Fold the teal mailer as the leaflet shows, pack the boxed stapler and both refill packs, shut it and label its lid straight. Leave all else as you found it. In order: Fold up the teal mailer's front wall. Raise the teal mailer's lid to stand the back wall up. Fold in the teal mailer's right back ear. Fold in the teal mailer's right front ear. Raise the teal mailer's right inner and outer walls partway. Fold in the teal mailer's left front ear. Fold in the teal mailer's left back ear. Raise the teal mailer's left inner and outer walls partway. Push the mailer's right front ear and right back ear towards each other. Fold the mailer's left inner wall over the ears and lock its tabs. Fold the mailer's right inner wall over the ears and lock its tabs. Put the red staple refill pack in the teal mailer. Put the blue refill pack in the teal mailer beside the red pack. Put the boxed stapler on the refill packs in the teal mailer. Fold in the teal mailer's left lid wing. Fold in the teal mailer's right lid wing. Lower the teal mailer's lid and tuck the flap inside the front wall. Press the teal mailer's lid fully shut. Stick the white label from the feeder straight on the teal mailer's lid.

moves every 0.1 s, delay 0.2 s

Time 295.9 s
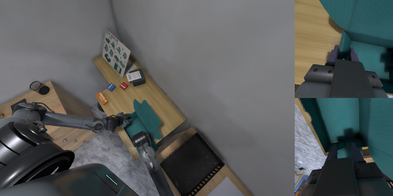C568 R487719258500600501582500557047e528652177 L465727301544582537559504419036e373622279 E535568

L497500504501499501486
L497500505
L497500505501500501474
L497500506
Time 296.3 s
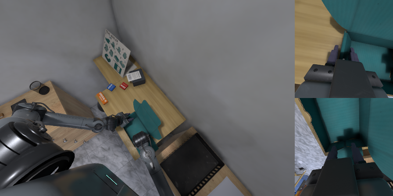C568 R487719258500600501582500557047e528652177 L464727302544582537560505420036e373622279 E535568

L496500507
L496501507502499501490
L498502504502498502492
L499502502502498502493
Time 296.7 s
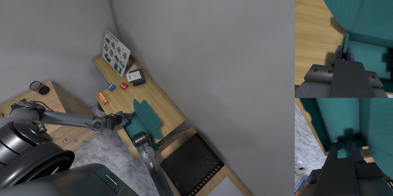C568 R487719258500600501582500557047e528652177 L463727303545582536559503419014e372621280 E535568

L499502502502499502493
L499501502501499501485
hold
hold
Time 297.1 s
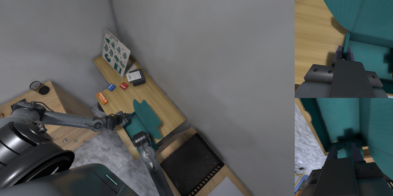C568 R487719258500600501582500557047e528652177 L463727304544582537559505419014e372622280 E535568

hold
hold
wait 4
L501506504500499500500
L503510504499500500500
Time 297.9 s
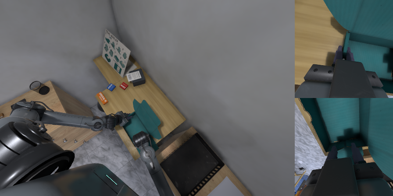C568 R487719258500600501582500557047e528652177 L463727304545582536559504419014e372621280 E535568

L503514505500500500500
L503517505
L502518505
L501519505
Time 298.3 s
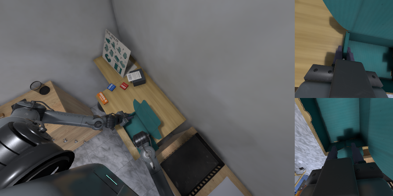C568 R487719258500600500583500557047e528652177 L464728303547582534557501418014e373621280 E535568

L500518504
L500518504
L499516503
hold
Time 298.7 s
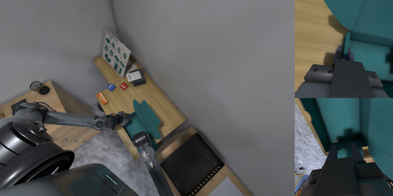C568 R487719258500600500582500557047e528652177 L464731304547582534557501418014e374623280 E535568

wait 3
L499512503501499501508
R502503497 L499510503501499501511e506505500
R504488494501503500500 L499508503e505504501
R507472490502509500503 L499506503
R509467488505519501500 L500505502
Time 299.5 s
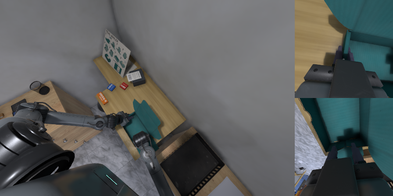C568 R487719258500600500582500557047e528652177 L464732304546582534557501418013e374623280 E535568

R511471486507527503500 L501504502502499499500
R512478483507531504500 L502504501
R513485482507532504497
R514491481507532505500
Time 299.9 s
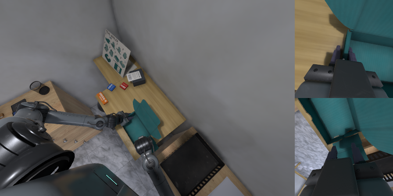C568 R491706252499600507594499533047e535652169 L463732304544583535558503419024e375623280 E535568

R515496480507532506492
R515499479506531507500
R515500479506531508500
R515502477506531510500
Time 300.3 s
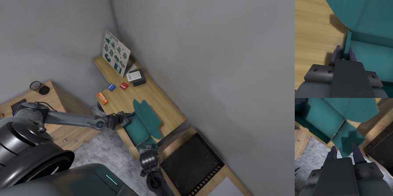C568 R497701244497598519599506484050e549648159 L464732304544583535559503419024e375624280 E535568

R517505477506530511500
R518511476505528511500e479479439
R519515476504526512500e480474443
R514511482503518509500e487480463
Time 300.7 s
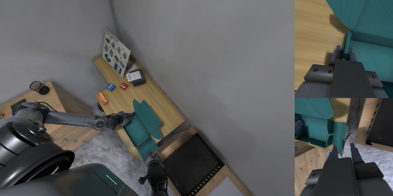C568 R503702234494595530578523442042e552642142 L464732304544583535559503419024e375624280 E535568

R506505492
hold
hold
hold
